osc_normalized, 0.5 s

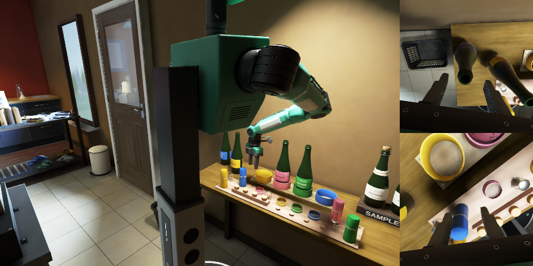R 430 166 136, 0 1 -100, -21 -98 -1, 49. L 504 513 301, 0 0 -100, 7 -100 0, 62. Base. Camera -431 -683 700, 49 82 -30, 85 -52 -2

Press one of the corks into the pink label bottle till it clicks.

[-0.425, -0.290, -0.248, 0.004, -0.006, 0.529, 0.16, 0.000, 0.000, 0.000, 0.000, 0.000, 0.000, -0.12, 0.000, 0.000, 0.000]
